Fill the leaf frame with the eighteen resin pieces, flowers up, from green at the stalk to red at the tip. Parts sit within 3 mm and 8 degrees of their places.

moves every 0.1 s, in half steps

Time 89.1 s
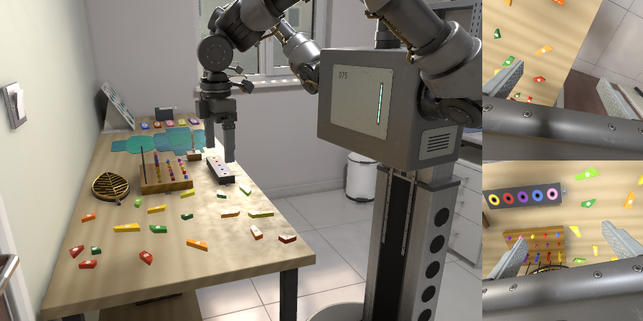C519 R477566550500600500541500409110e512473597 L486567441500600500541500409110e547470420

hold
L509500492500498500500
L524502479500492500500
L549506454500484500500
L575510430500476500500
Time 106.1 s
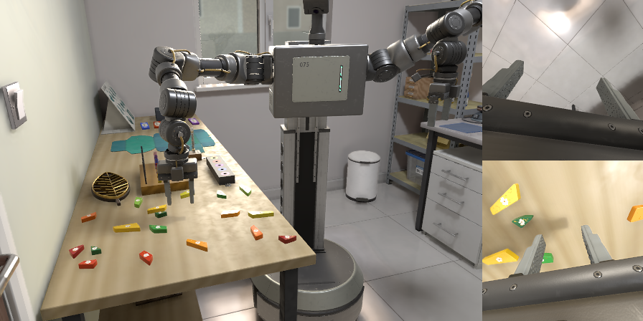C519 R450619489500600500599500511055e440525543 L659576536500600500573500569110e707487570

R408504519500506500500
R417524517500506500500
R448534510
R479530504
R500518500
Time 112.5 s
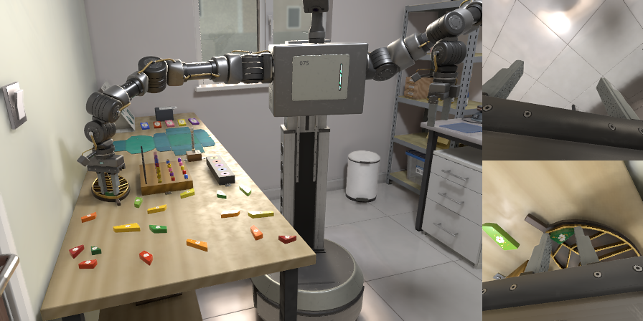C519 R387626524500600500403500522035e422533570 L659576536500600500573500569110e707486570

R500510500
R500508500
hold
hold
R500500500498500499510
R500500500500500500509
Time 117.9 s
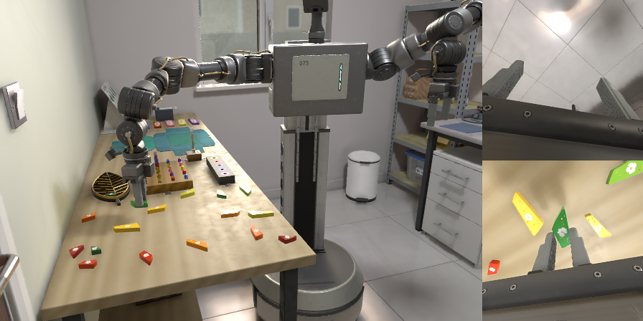C519 R421617489500600499508501600021e439532543 L659576537500600500573500569110e707486570

R406494596501488498500
R407498594500488500500
R406500596502488501500
R403504597502486501500
R406506596500486500500
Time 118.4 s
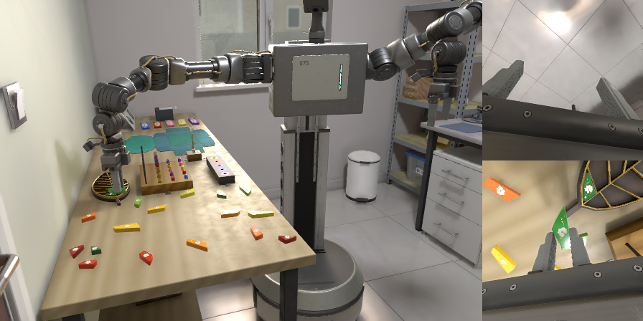C519 R399617512500600500498500600021e424531564 L659576536500600500573500569110e707486570

R413510586499488502500
R424514576499490502500
R451520550
R475524527
R492516507502498501500
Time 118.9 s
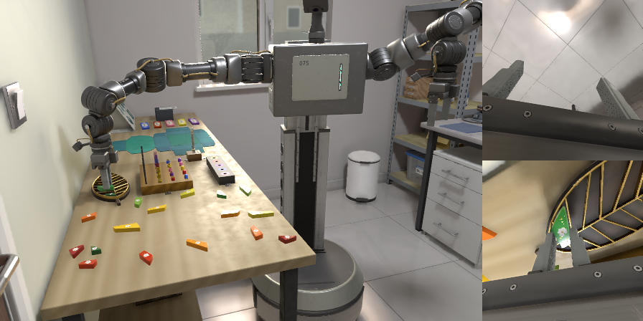C519 R383622528500600500490500600021e420534574 L659576536500600500573500569110e707486570

hold
R501500498
hold
hold
R500502500
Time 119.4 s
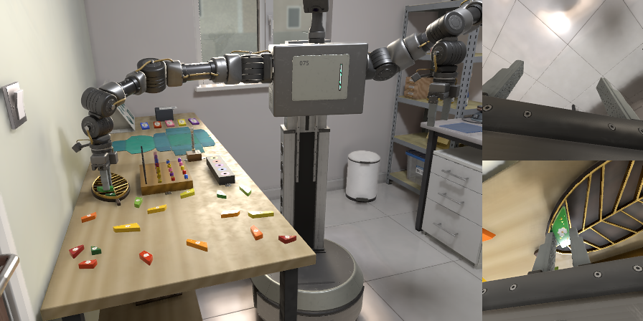C519 R383622528500600500490500599021e420534573 L659576536500600500573500569110e707486570

R502506501500502500500
R502508501
R499510502
R500510500
R500510500
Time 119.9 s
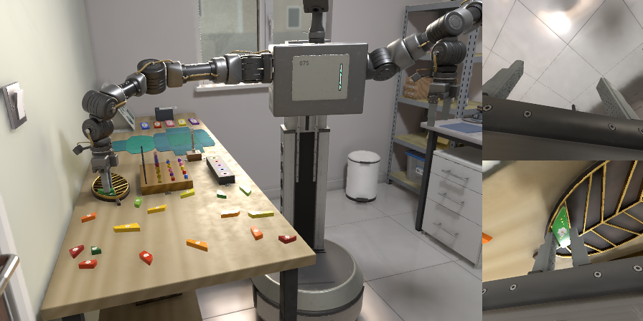C519 R383625528500600500490500600021e420535573 L659576536500600500573500569110e707486570

R500508500
hold
hold
hold
R502500501500500500510
R502500501500500500509
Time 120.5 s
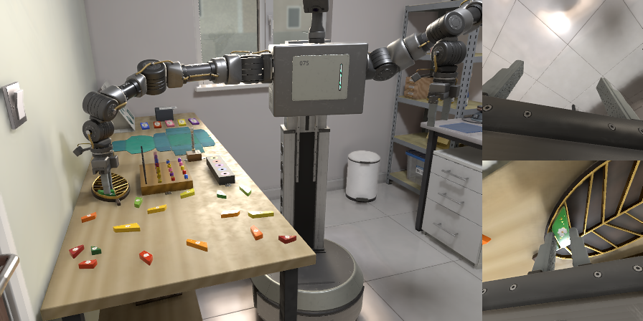C519 R383626528500600500490500600028e420536573 L659576536500600500573500569110e707486570

hold
hold
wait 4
R507486495500502500500
R522474485500506500512
R557474466498514499500
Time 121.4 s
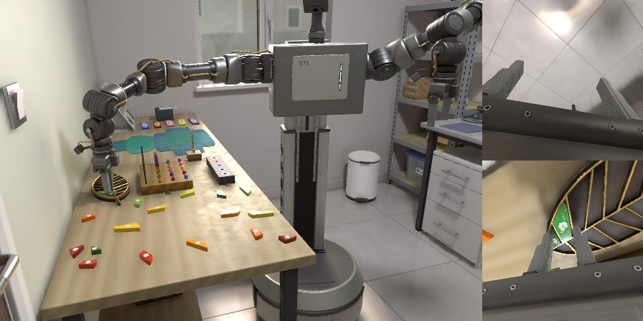C519 R384624528500600500492500600030e420535574 L659576536500600500573500569110e707486570

R591482451500522500500e502484497
R613488445500526500500e506486490
R621492445500528500500e506490481
R627496455501530498500e512498475
R629496464501532498500e512496470
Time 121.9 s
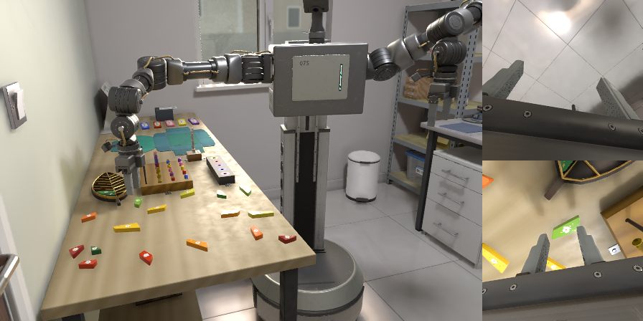C519 R410620515499600500512501599042e421532571 L659576536500600500573500569110e707486570

R632498475501534498500e515500470
R636498484498534499500e517498471
R636500495498534499500e518490469
R637498510499536497500e519484467
R634500524501536498500
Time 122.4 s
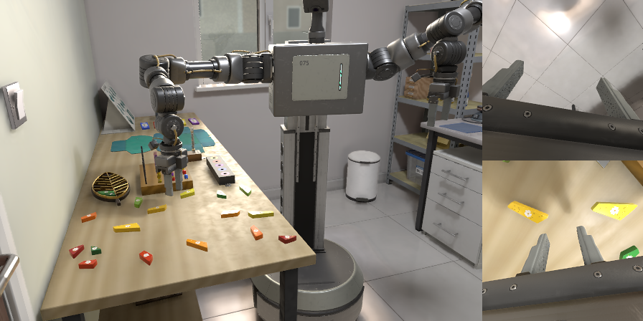C519 R447620510499600499544501590042e425530563 L659576536500600500573500569110e707486570

R631502534501534498500
R628504546501532498500
R625504556501532498500e531488453
R619504566501532498500e536484449
R613506572501530498500e547490442
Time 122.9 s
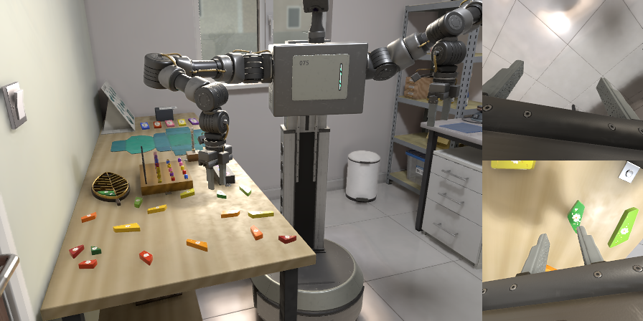C519 R480620522499600499568501573042e433528551 L659576536500600500573500569110e707486570

R602512575501528498500
R587514569503524499500
R557520549503516499500
R529524526501508498500
R508518509
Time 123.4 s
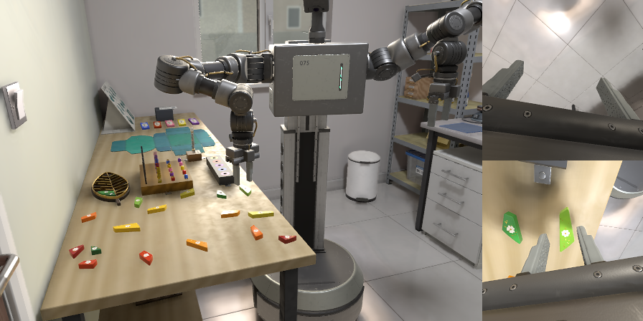C519 R499624535499600499579501561042e444531538 L659576536500600500573500569110e707486570

R501508503
hold
hold
hold
R501508498
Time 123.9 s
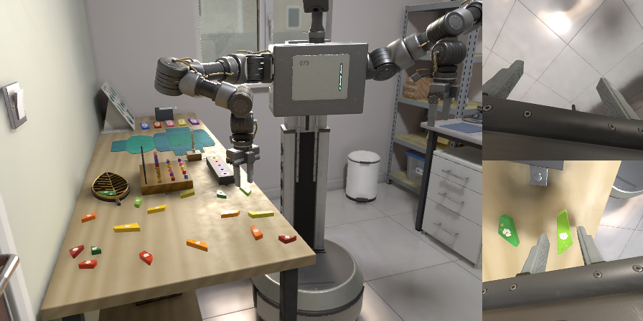C519 R499625536500600499580500561042e444532539 L659576536500600500573500569110e707486570

R503518499
R503522499
R501518498502502501500
R500510500
R500504500500500500500
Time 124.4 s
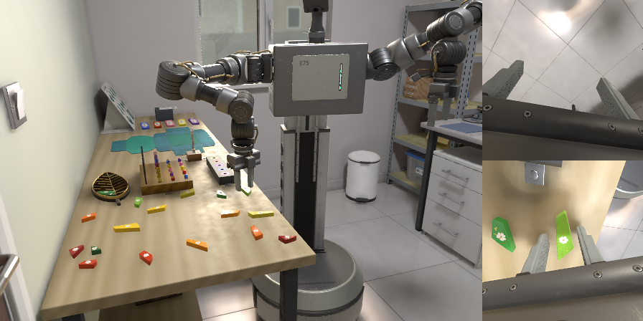C519 R499630535500600500580500560042e445535538 L659576536500600500573500569110e707486570

hold
R500500500500500500460
R499500502500500500460
R500500500500500500460
hold
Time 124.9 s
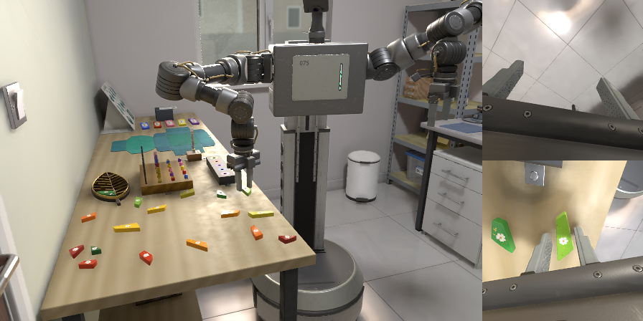C519 R499630535500600500580500560027e445536538 L659576536500600500573500569110e707486570

R500498500500500500473
hold
hold
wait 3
R495482497500502500500
R485464489500508500500
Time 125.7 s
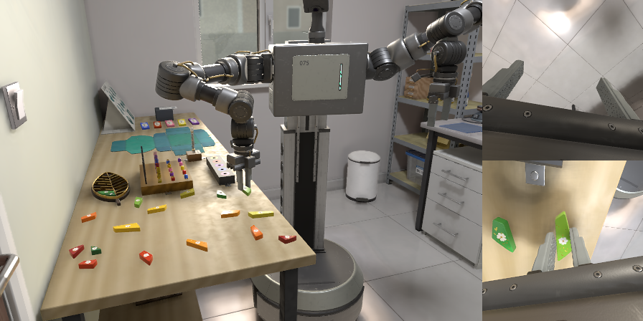C519 R499629535500600500580500560022e444535538 L659576536500600500573500569110e707486570

R454454467500524500500
R422458446500540500500
R396466436500552500500e439472571
R388478438500556500500
R385486443500558500500
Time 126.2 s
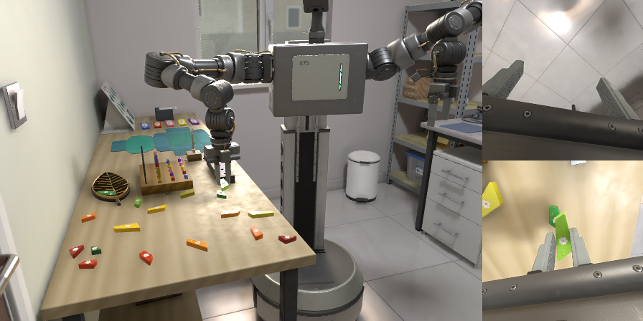C519 R479619523500600500596500528022e432528553 L659576536500600500573500569110e707486570

R386490450499560502500
R382492457499562502500
R378494467499562502500
R375498477499564502500e476500542
R375500486499564502500
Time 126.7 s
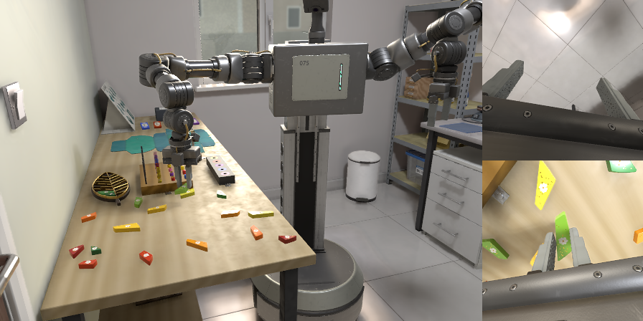C519 R451617514501600500598499479022e424529565 L659576536500600500573500569110e707486570

R374498494499564502500
R376500503499564502500
R376502514501564503500
R377502526501562503500
R379502534501562503500
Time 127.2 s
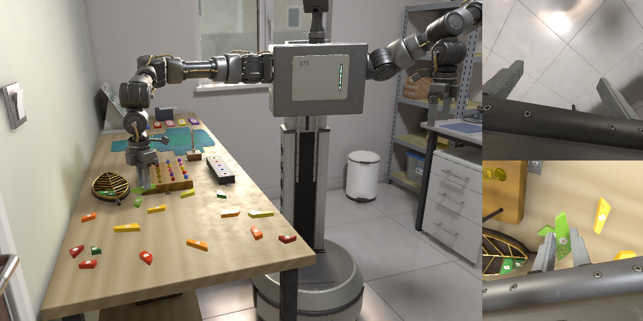C519 R419617515501600500571500429022e420531573 L659576536500600500573500569110e707486570

R379504541499560502500
R383506548499560502500e494504519
R383508555502558501500e495504509
R394510557502552501500e497506501
R409514554501544503500e499512497
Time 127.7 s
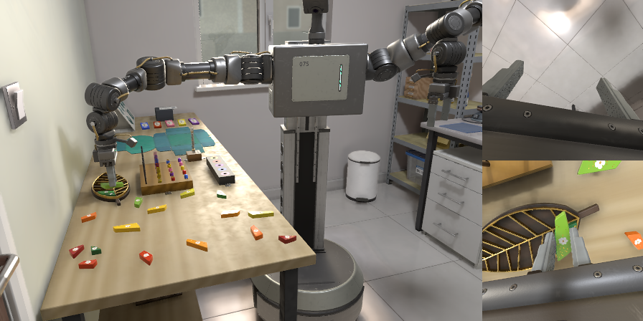C519 R386619529501600500521500402022e419533577 L659576536500600500573500569110e707487570

R440516537501532503500
R470522520501516503500
R489516507
hold
hold
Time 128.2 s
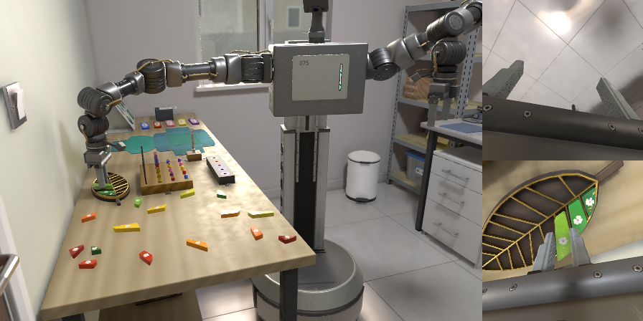C519 R378623535500600500506500400022e419535576 L659576536500600500573500569110e707486570

hold
R502502501
R503506499
R503510499498502499500
R501510498
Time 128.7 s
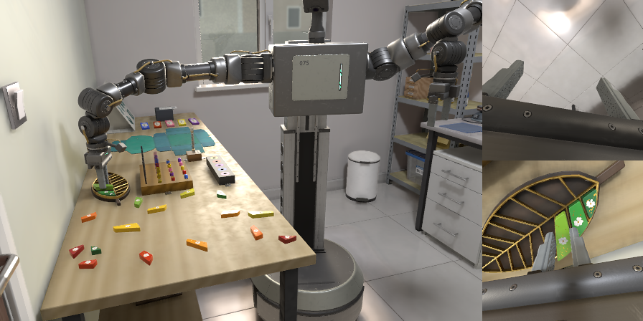C519 R378624535500600500506500400022e419535576 L659576536500600500573500569110e707486570

R500508500
R500508500
R500508500
hold
hold
